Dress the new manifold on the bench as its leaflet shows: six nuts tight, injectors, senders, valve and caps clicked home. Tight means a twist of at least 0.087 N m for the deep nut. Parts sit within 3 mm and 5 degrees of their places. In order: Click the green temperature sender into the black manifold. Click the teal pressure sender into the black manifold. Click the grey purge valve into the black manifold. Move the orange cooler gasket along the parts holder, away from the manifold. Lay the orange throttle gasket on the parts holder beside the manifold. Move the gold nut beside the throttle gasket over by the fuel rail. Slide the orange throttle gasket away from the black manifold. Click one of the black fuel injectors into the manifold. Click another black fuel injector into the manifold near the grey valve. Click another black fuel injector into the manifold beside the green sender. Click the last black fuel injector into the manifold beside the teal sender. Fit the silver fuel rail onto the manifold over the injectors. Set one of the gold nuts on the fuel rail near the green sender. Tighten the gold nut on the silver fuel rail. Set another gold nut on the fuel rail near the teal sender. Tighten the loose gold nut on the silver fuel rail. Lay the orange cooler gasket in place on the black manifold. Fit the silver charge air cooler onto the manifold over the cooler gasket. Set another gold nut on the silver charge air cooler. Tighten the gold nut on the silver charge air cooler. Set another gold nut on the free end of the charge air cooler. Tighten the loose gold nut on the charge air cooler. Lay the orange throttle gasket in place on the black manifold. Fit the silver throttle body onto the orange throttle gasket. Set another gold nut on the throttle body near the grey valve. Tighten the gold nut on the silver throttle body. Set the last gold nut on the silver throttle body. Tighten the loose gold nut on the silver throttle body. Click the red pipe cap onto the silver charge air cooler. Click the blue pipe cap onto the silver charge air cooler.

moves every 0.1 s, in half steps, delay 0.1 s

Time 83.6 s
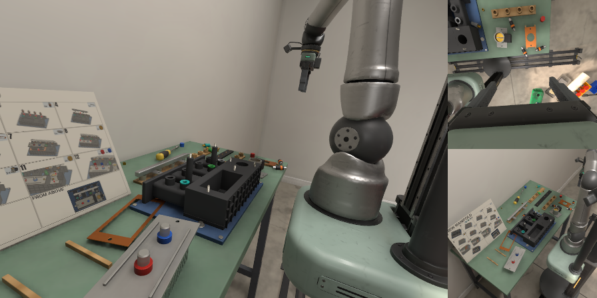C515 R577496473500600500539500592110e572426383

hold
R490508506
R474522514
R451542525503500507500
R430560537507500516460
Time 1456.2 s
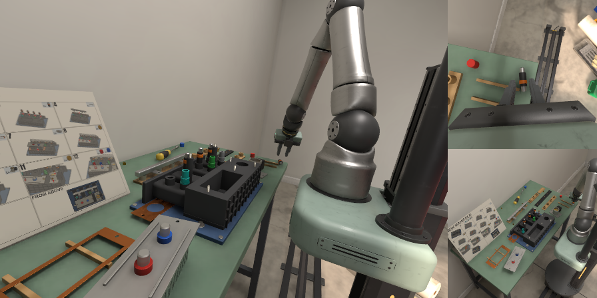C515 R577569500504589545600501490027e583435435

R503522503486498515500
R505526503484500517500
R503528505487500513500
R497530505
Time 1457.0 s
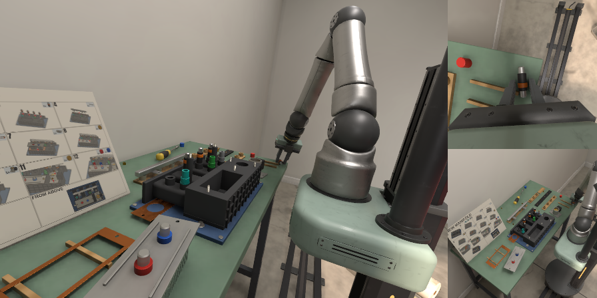C515 R578579501492594533599512490027e592441445

hold
R500500500500500500473
hold
hold
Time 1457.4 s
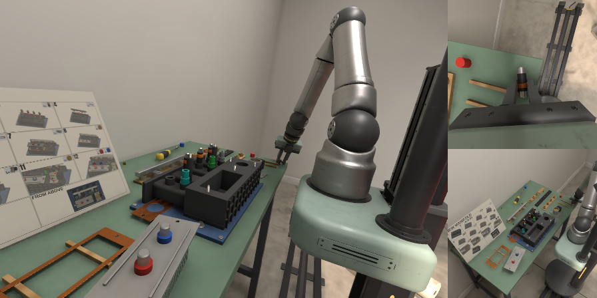C515 R578579501492594534599512490019e593442446

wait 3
R500484510
R495464523
R475446535
R458434539e419480460
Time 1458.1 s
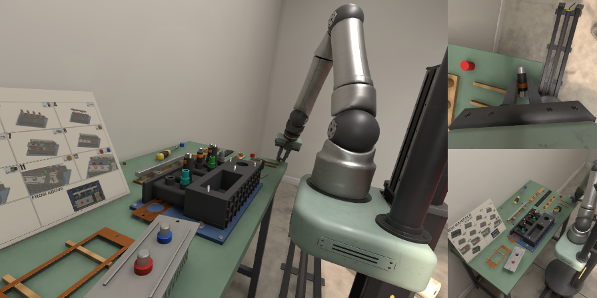C515 R577575504491594534599513490019e588440443

R434432526
R418438501500500498500
R401446477495498497500
R397454457487496495500e440488441
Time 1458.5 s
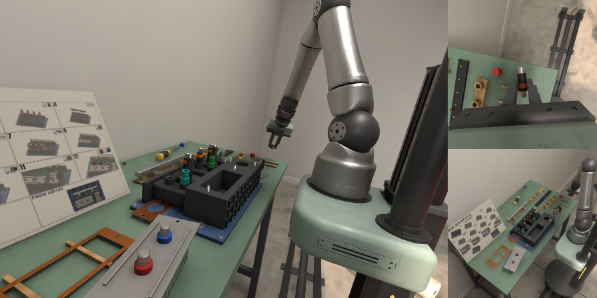C515 R564561509492594533599512490019e571435433

R398462445477494493500e452494452
R401470434467492490500
R402474426463490489500
R406476420462490489500
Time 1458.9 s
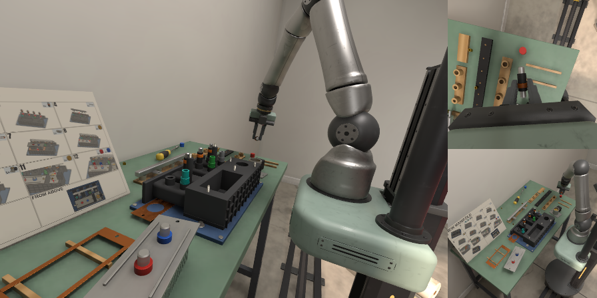C515 R542552497496598517600505493019e559434422

R407476417459490490500
R407478413459490490500
R413480408461490493500
R414482404459490492500
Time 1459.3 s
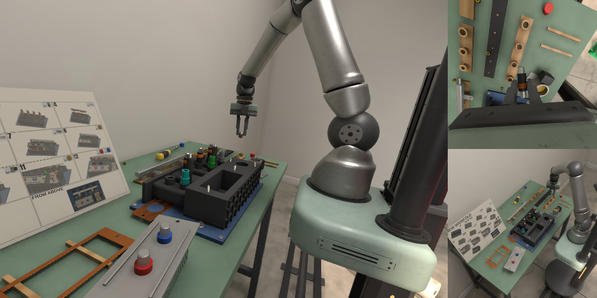C515 R522547479504599488600496500019e551436420

R416482402458490494500
R418482401458490494500
R421482397458492494500
R421486397458492496500
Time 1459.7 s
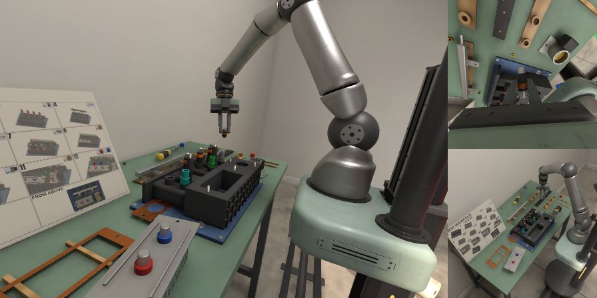C515 R504542458512591460599491510019e543440421

R426486396456492496500
R428486395455492498500
R431488391455494498500
R433490390455494498500
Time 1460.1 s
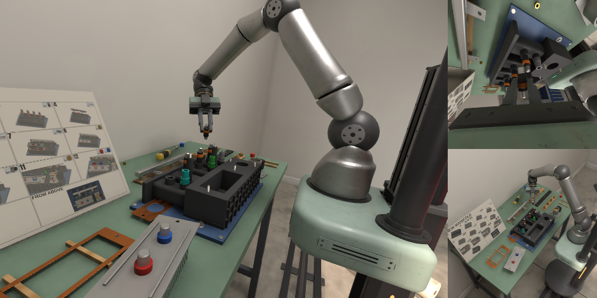C515 R488539435519573435598492519019e533447422

R435494390455496500500
R440498389455496500500
R448506387463498500500
R454516389476500498500
